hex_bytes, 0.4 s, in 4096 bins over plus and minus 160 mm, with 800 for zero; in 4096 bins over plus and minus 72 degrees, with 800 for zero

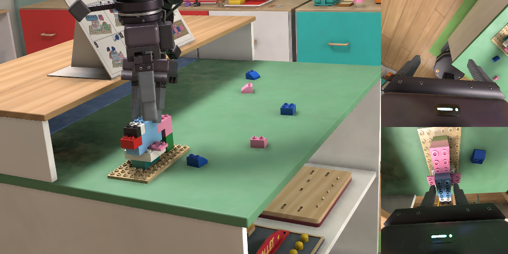R -125 413 1266, -15 95 -29, 89 0 -45, 41. L -84 272 916, 0 100 0, -8 0 100, 110. Base. Camera 519, -3 33 94, 100 8 0

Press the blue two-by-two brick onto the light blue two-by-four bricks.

7F68256C37F980782EA1B800800800800800800000800800800
